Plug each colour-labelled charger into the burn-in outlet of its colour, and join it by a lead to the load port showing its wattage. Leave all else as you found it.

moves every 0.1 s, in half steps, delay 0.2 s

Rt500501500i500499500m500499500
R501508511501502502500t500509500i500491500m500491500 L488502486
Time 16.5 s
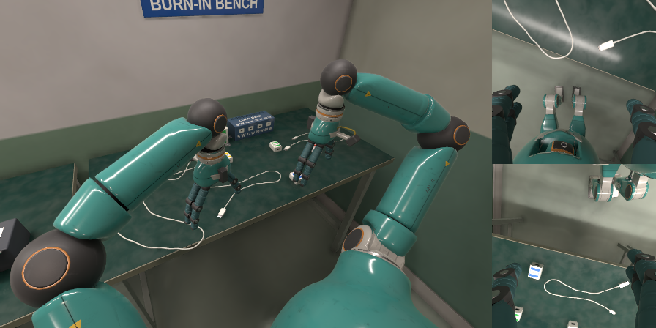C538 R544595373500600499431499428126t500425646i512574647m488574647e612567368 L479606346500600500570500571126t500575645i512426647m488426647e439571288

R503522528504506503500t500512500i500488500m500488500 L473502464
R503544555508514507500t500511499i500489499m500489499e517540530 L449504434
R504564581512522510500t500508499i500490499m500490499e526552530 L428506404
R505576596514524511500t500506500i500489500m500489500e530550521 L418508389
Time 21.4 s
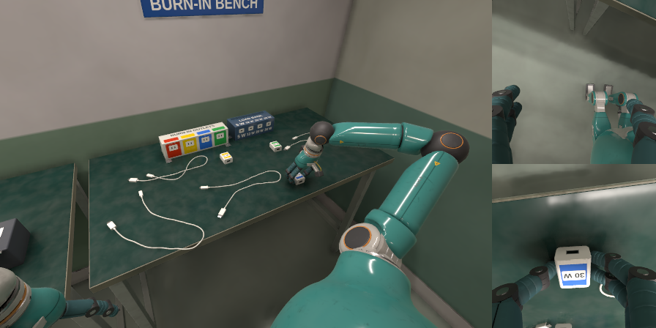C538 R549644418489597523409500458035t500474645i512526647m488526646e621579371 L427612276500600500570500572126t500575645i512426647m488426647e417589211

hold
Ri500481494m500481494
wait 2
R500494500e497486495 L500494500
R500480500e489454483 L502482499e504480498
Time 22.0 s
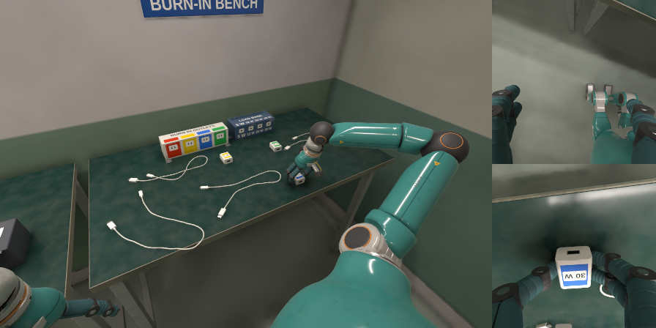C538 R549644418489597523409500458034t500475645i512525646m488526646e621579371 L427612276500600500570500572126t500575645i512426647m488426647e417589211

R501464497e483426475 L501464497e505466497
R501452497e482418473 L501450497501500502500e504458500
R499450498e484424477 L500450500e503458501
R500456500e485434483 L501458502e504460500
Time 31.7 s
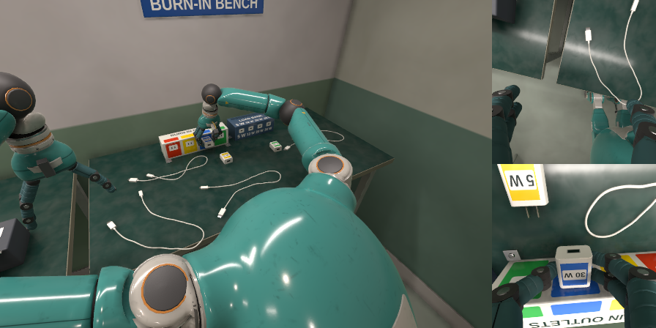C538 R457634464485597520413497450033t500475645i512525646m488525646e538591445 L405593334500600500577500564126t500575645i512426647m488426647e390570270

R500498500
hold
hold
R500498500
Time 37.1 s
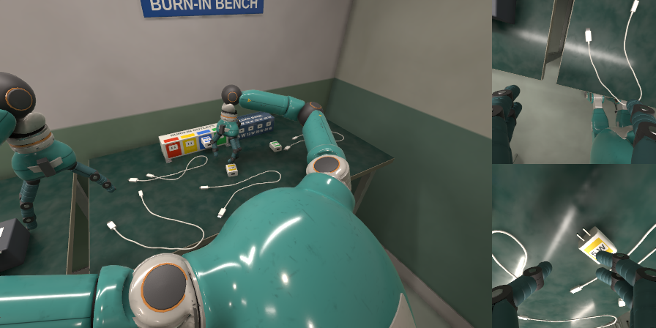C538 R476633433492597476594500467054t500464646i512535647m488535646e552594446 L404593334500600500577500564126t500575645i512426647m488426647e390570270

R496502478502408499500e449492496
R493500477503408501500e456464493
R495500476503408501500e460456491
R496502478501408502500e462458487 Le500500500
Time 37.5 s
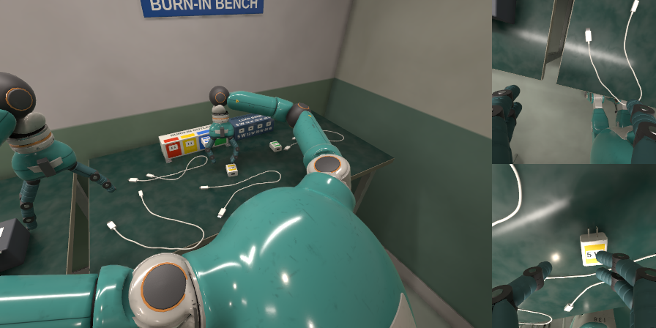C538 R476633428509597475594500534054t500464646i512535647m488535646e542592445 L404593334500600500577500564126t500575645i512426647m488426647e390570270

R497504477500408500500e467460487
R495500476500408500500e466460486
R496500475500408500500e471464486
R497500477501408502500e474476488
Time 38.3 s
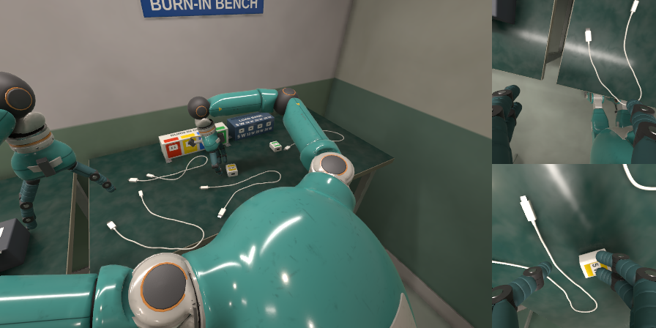C538 R474634419526597504486500599054t500464646i512535647m488535646e530577440 L404593334500600500577500564126t500575645i512426647m488426647e390570270

R499500476500408500500
R499500476500408500500
R500500478501410502500e505502502
R500500478501410502500e513496503
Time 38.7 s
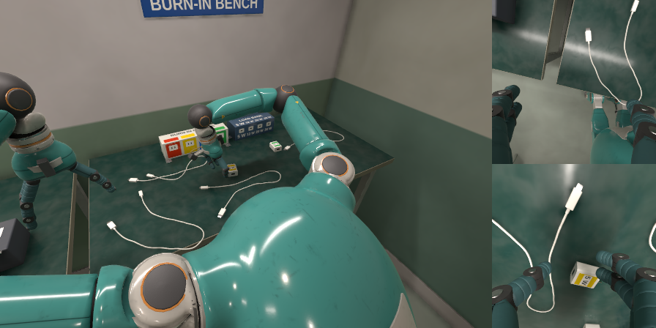C538 R474634415518597519427500568054t500464646i512535647m488535646e529577440 L404593334500600500577500564126t500575645i512426647m488426647e390570270

R501500479501408502500
R501500479502412499500
R501500484502430499500
R499500489500450500500
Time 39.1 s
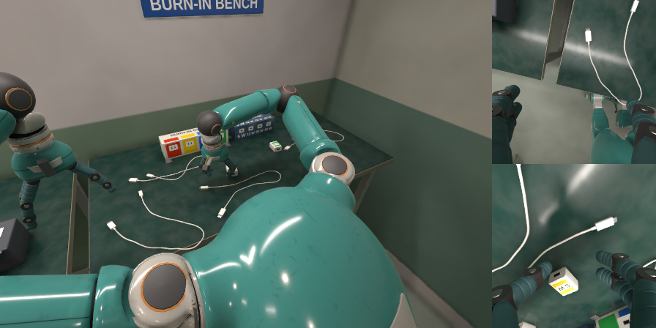C538 R473634410501597526400500507054t500464646i512535647m488535646e532577441 L404593334500600500577500564126t500575645i512426647m488426647e390570270

R499500494500474500500
R499500498
hold
hold
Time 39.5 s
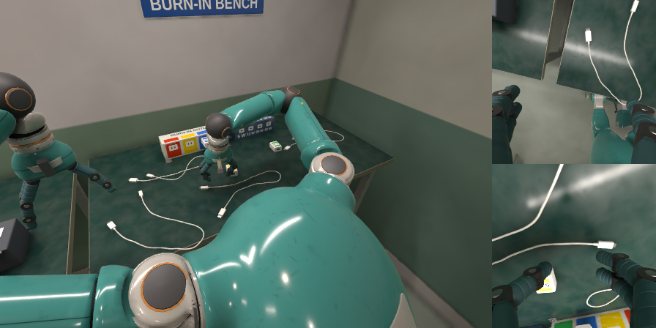C538 R473634408494597525403500477054t500464646i512535647m488535646e533578441 L404593334500600500577500564126t500575645i512426647m488426647e390570270

hold
B501496500
B505489501
B509480501
B512474502
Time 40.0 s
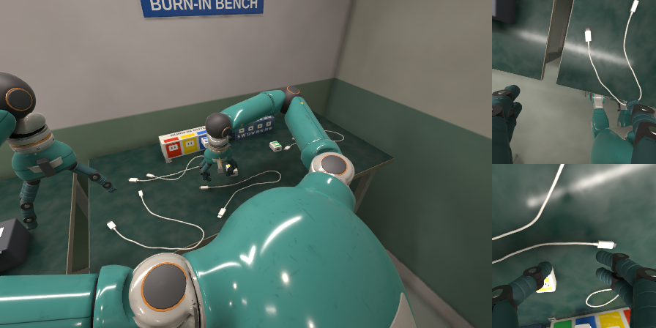C538 R474633409494596526403500477054t500464646i512535647m488535646e534578443 L405593335500600500577500564126t500575645i512426647m488426647e391570272

B513470502
B514468502
B514469501
B513473501
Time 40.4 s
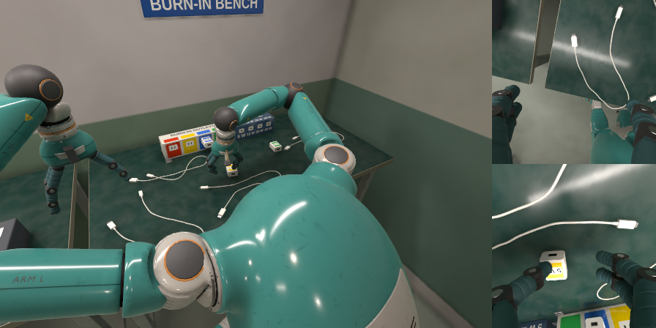C538 R479634421494597525403500476054t500464646i512535647m488535646e539578455 L411593347500600500576500564126t500575645i512426647m488426647e397570283

B510478501
B506485501
B503493501
hold
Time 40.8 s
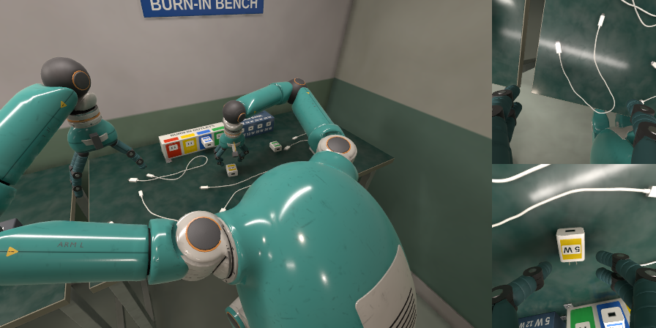C538 R484634432494597525403500476054t500464646i512535647m488535646e544578465 L415593357500600500576500565126t500575645i512426647m488426647e402570293

hold
hold
hold
hold
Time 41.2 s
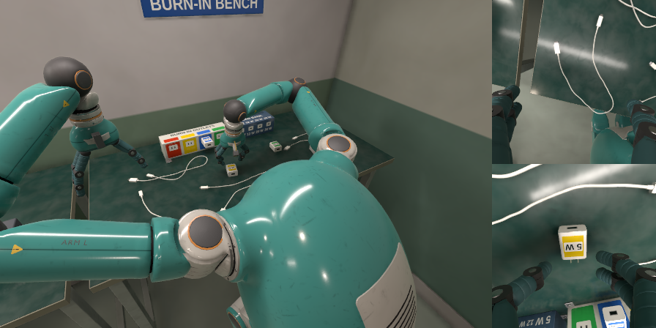C538 R483634431494597525403500476054t500464646i512535647m488535646e543578465 L415593357500600500576500565126t500575645i512426647m488426647e402570293

hold
R502510490
R504522482500498500500
R505534484
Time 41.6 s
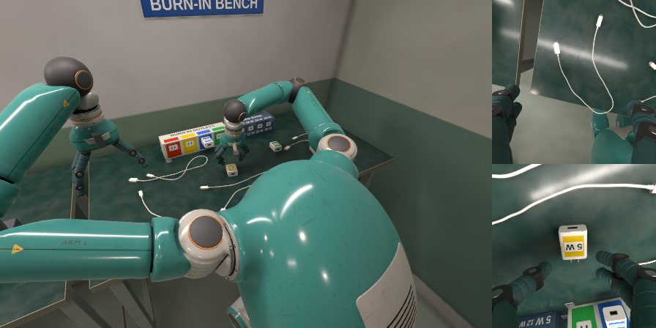C538 R484634431494597525403500476054t500464646i512535647m488535646e543579465 L415593357500600500576500565126t500575645i512426647m488426647e402570293

R502538490
R500536496498500501500
R501528497
R502514499
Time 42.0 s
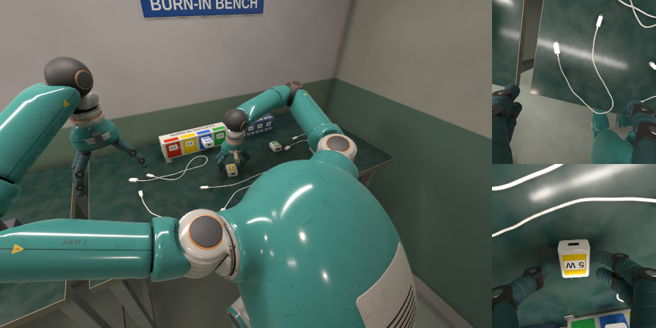C538 R484642428494597525403500475054t500464646i512535647m488535646e541583466 L415593357500600500576500565126t500575645i512426647m488426647e402570293

R500504500
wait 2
Rt500505500i500495500m500495501
hold
Rt500506500i500495500m500495500
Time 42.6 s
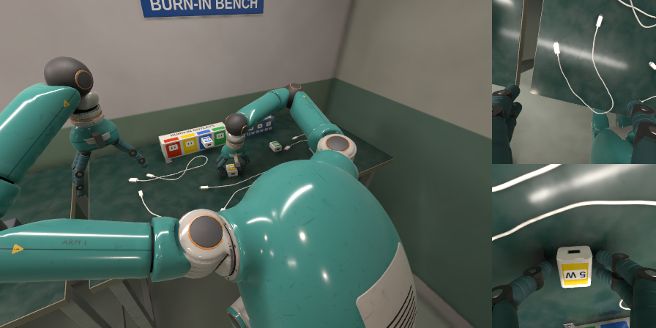C538 R484644428493597525403500475052t500465646i512534647m488534647e541584466 L415593357500600500576500565126t500575645i512426647m488426647e402570293

Rt500506500i500495500m500494500
Rt500506500i500495500m500494500
Rt500506500i500494500m500494500
Rt500501500i500494500m500498500
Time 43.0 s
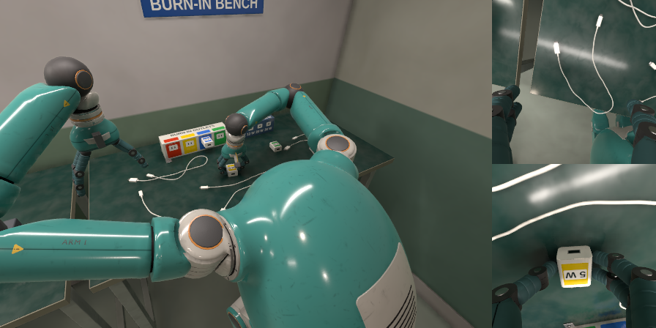C538 R484644428493597525403500475038t500472646i512528647m488527647e541584466 L415593357500600500576500565126t500575645i512426647m488426647e402570293

Rt500506498i500496499m500495499
Rt500516494i500490496m500488496
Rt500525490i500483494m500482494
R500492500t500526489i500481493m500480493
R500476500t500525490i500481494
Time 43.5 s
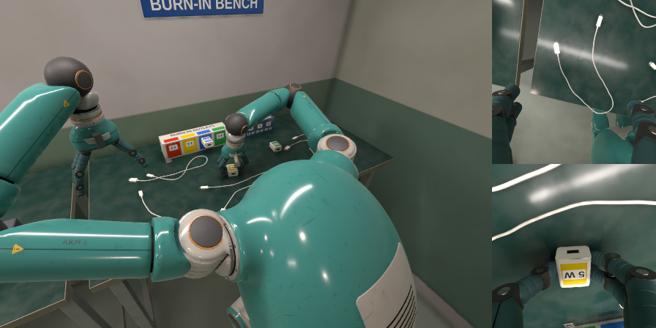C538 R484644428494597525403500475034t500474645i512526646m488526647e541584466 L415593357500600500576500565126t500575645i512426647m488426647e402570293

R496456502500518500500
R490442503500548500500
R482444504500572500500e467460478
R479462504499584498500e464464478
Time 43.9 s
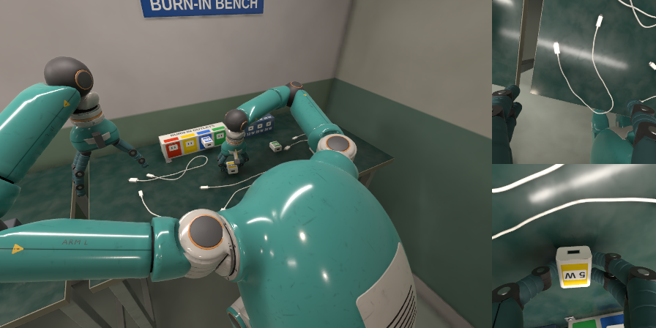C538 R484637429496597525401500484033t500475645i512525646m488525647e540579465 L415593357500600500576500565126t500575645i512426647m488426647e402570293

R479478504499590498500e467458474
R480486505499590498500e473466478
R480488505500590500500e479480484
R483492506500590500500e478492487
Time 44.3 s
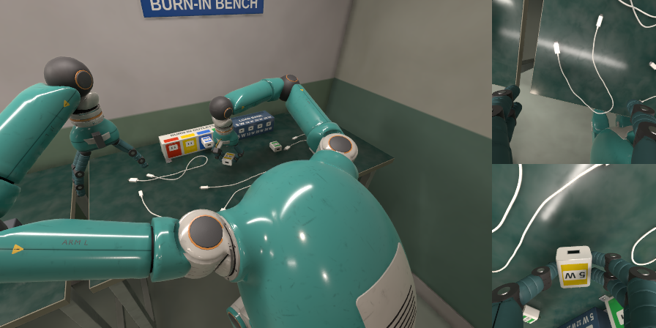C538 R480630429512597523411500545033t500475645i512525646m488525647e533571460 L415593357500600500576500565126t500575645i512426647m488426647e402570293

R481492507500592500500e484494490
R481494507500590500500e487494491
R481496507500590500500
R483496506500590500500
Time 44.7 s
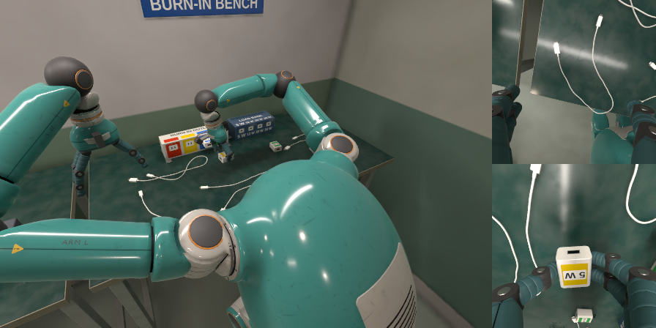C538 R476628430523597511459499591033t500475645i512525646m488525647e529570457 L415593357500600500576500565126t500575645i512426647m488426647e402570293

R483498506500590500500
R483498506500592500500e508496503
R483498506500592500500e513492503
R483498506500590500500e518492504
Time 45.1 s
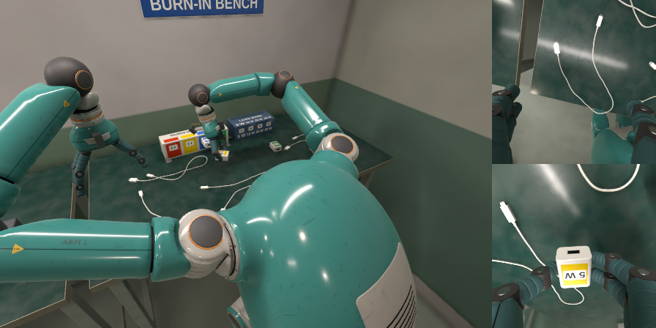C538 R473627431525597495524499597033t500475645i512525646m488525647e529570457 L415593357500600500576500565126t500575645i512426647m488426647e402569293

R485500505500590500500
R486498507500590500500
R486498507499590498500
R485500505497592499500
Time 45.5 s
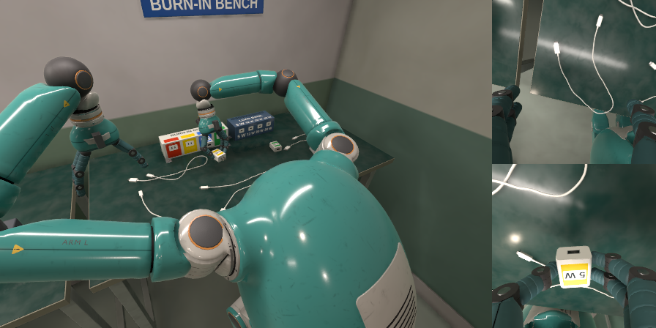C538 R469627432516597481579499561033t500475645i512525646m488525647e533569459 L415593357500600500576500565126t500575645i512426647m488426647e402570293

R486500503498592501500
R486498503500590500500
R484498504499590498500
R484500504499590498500
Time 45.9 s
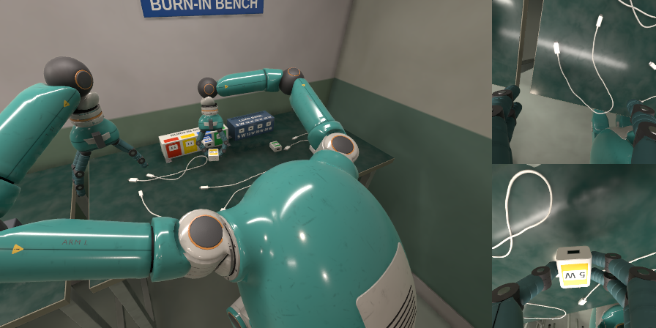C538 R465627433500597474600499497033t500475645i512525646m488525647e539567460 L415593357500600500576500565126t500575645i512426647m488426647e402570293

R486502503499590498500e521472494
R486500503497590499500e517468489
R484500504497592499500
R484502504499592498500
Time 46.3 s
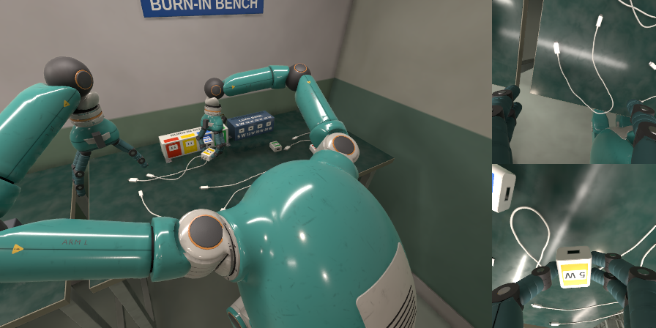C538 R462627434484597480577499436033t500475645i512525646m488525647e544561459 L415593357500600500576500565126t500575645i512426647m488426647e402569293

R482502504499590498500
R482502504499590498500e485478483
R480502505500592500500e479492488
R479504506498592501500e470500490
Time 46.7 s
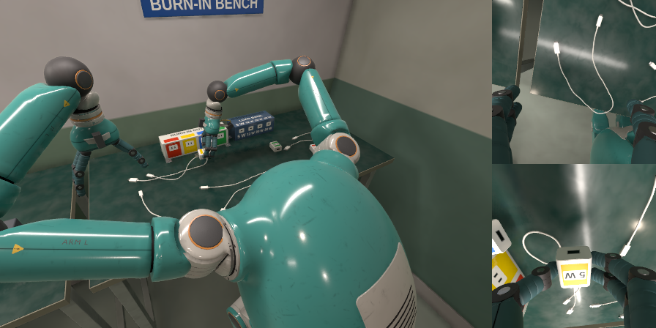C538 R458627436475597493520499402033t500475645i512525646m488525647e543555455 L415593357500600500576500565126t500575645i512426647m488426647e402570293

R478506509497592499500e463492480
R476506510497590499500
R474512515500590500500
R470518524499590498500e439486459
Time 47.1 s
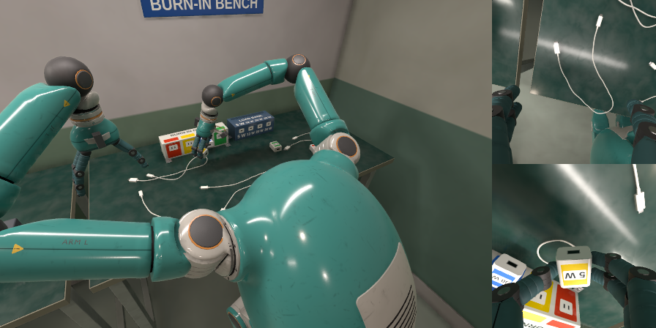C538 R453628438476597510455498411033t500475645i512525646m488525647e535554451 L415593357500600500576500565126t500575645i512426647m488426647e402570293

R469522531499572498500e445490461
R472522534500538500500e462502478
R484518526501512502500
R494510514
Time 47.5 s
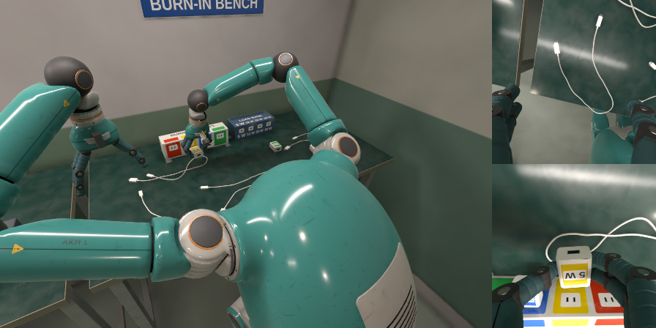C538 R447632444486597522414499449033t500475645i512525646m488525647e524552444 L415593357500600500576500565126t500575645i512426647m488426647e402569293

hold
hold
hold
hold
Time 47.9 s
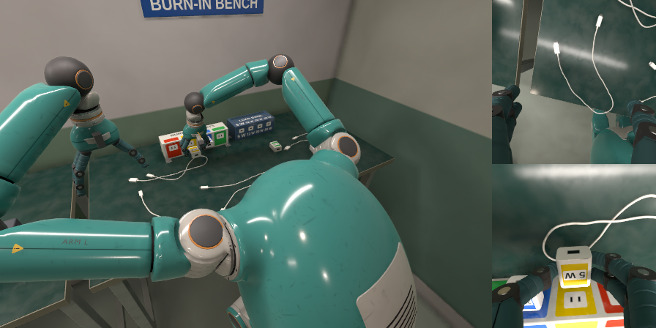C538 R446634447485596522413498451033t500475645i512525646m488525647e523553444 L415593357500600500576500565126t500575645i512426647m488426647e402569293

R495496512498500501500
R489494523496500502500
R487494529
R490494525498500501500
R492496515
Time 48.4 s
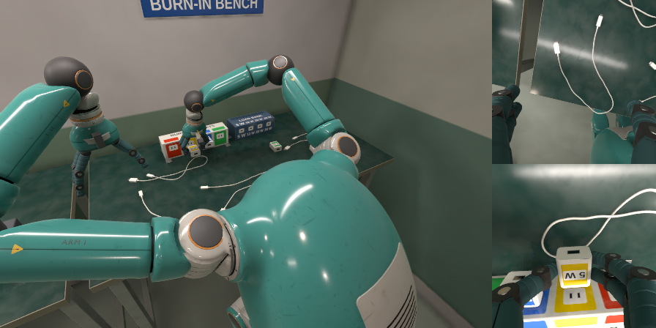C538 R444633450485597521413497451033t500475645i512525646m488525647e524555446 L415593357500600500576500565126t500575645i512426647m488426647e402569293

R494498510
R494500510
R494500510
R496500506
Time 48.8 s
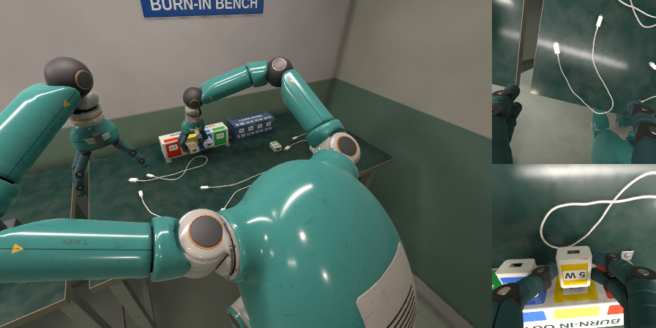C538 R443632453484597520413496451033t500475645i512525646m488525647e523556446 L415593357500600500576500565126t500575645i512426647m488426647e402569293

hold
hold
R496500509
R492500515
R489500519
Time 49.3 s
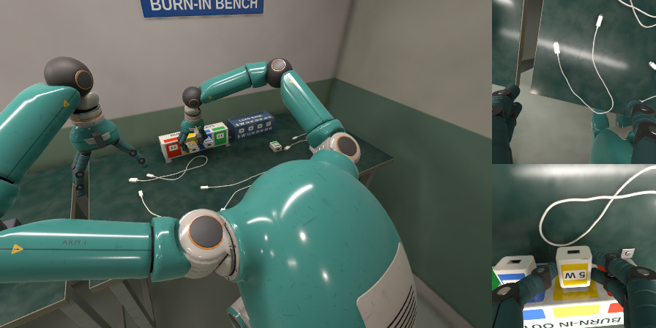C538 R442632454485597520413496451033t500475645i512525646m488525647e523557446 L415593357500600500576500565126t500575645i512426647m488426647e402569293

R489500519
R488500521
R487500524
R487500522
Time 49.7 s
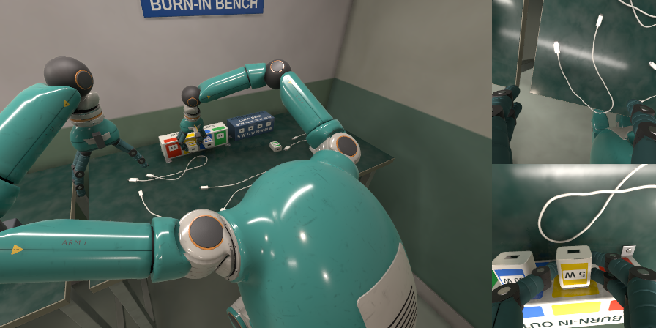C538 R441632456485597519413496451033t500475645i512525646m488525647e521558447 L416593357500600500576500565126t500575645i512426647m488426647e402569293

hold
R494498514
R498498505
R500498504
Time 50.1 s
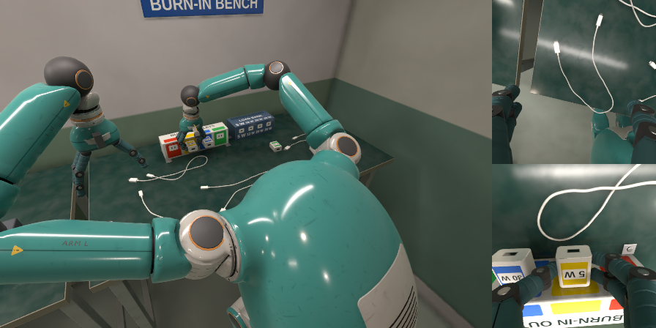C538 R441632456486597519413497451033t500475645i512525646m488525646e521559447 L416593357500600500576500565126t500575645i512426647m488426647e402569293

hold
R498498505
hold
hold
R501498502
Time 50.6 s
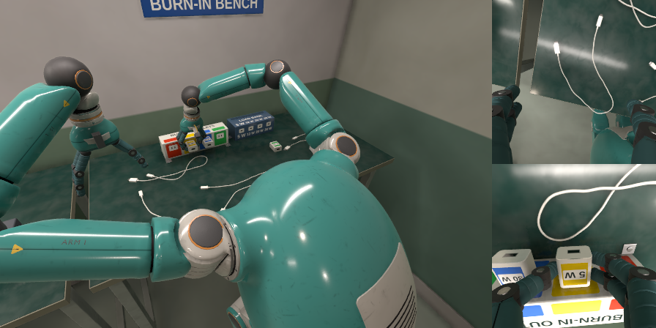C538 R441632456485597520413496451033t500475645i512526646m488525646e522558447 L415593357500600500576500565126t500575645i512426647m488426647e402569293

R502498499t500519494i500486496m500485496
Rt500507498i500495499m500495499
R500498500t500499500i500501500m500501500
Rt500498500i500502500m500502500
R498500501t500497500i500503500m500502500
Rt500496500i500503500m500503500
Rt500495500i500503500m500504500
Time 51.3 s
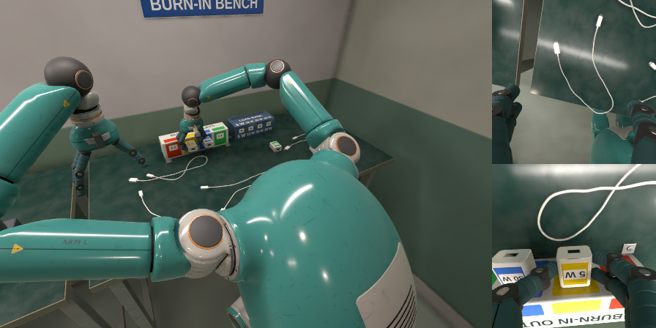C538 R441632456484597520413496451038t500473645i512528647m488528647e522558447 L415593357500600500576500565126t500575645i512426647m488426647e402569293

hold
hold
R507480492
R520460486t500496500i500504500m500504500
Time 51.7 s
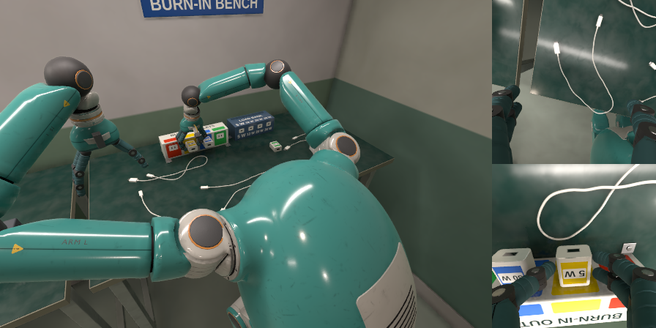C538 R441632456484597520413496451046t500468645i512531647m488531647e522558447 L415593357500600500576500565126t500575645i512426647m488426647e402569293

R557450489
R597456498502500499500
R625476514502502499500e616478536
R631500524e624514552
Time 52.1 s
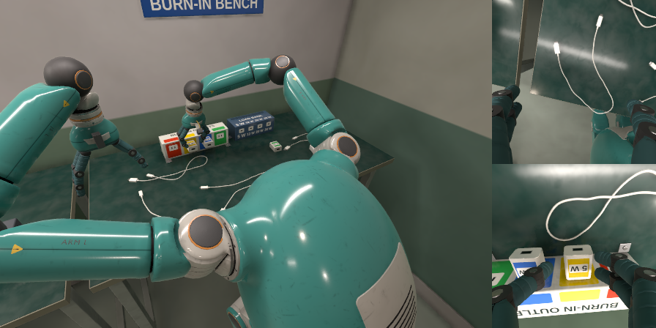C538 R446626454484597520413496451052t500465645i512534647m488534647e528553447 L415593357500600500576500565126t500575645i512426647m488426647e402569293

R631512531501504497500e629542557
R631514533e631552547
R632514532501504497500e633552530
R632512532502504499500e635558515
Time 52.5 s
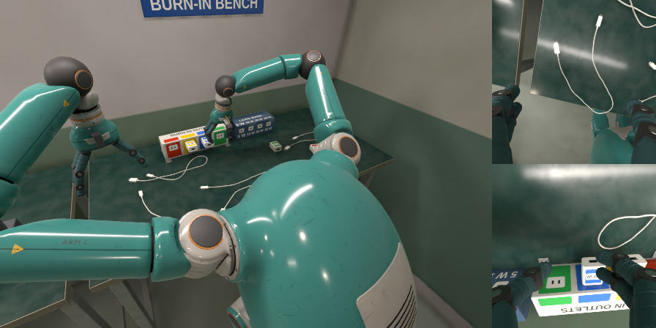C538 R477625459485597521412497453054t500464645i512535647m488535647e562557459 L415593357500600500576500565126t500575645i512426647m488426647e402570293

R632512532504504498500
R631514533503504496500
R631514533
R627514531501502497500
